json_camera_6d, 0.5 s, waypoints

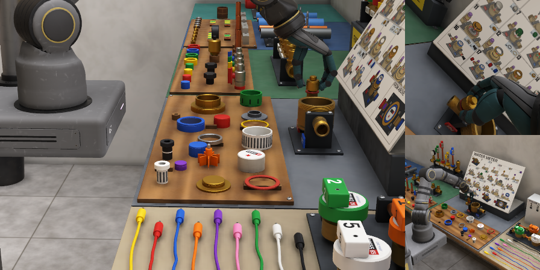R 219 -105 1360, -4 94 33, 100 5 -4, 30, tips 13 18 105, 19 60 105, 5 60 105. Base. Camera 1264, 0 -95 -32
{"arm": {"position": [0.219, -0.105, 1.360], "rotation": [0.059, -0.326, 0.944, 0.998, 0.054, -0.043], "gripper": 0.030, "thumb": [0.013, 0.018, 0.105], "index": [0.019, 0.060, 0.105], "middle": [0.005, 0.060, 0.105]}, "base": [0.000, 0.000, 0.000]}

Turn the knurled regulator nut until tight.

{"arm": {"position": [0.222, -0.110, 1.358], "rotation": [-0.914, -0.140, 0.381, 0.405, -0.294, 0.866], "gripper": 0.030, "thumb": [0.012, 0.018, 0.105], "index": [0.020, 0.060, 0.105], "middle": [0.005, 0.061, 0.105]}, "base": [0.000, 0.000, 0.000]}
